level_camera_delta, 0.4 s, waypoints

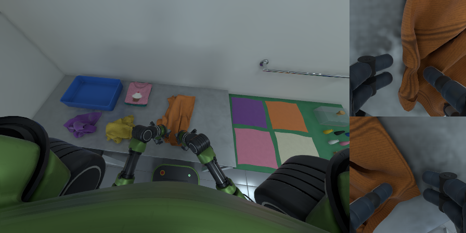R 41 753 210, -10 99 5, 66 10 -74, 34, tips 0 -27 146, 12 25 147, -12 25 147. L -71 752 241, 11 99 2, 80 -10 59, 35, tips 0 27 146, 12 -25 147, -12 -25 146. Base. Head 5 62. Camera 784, 0 88 47, 100 0 0

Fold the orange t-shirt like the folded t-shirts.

R510498477t500500500i500500500m500500500 L485502466500500500501t500500500i500500500m500500500 B500500500
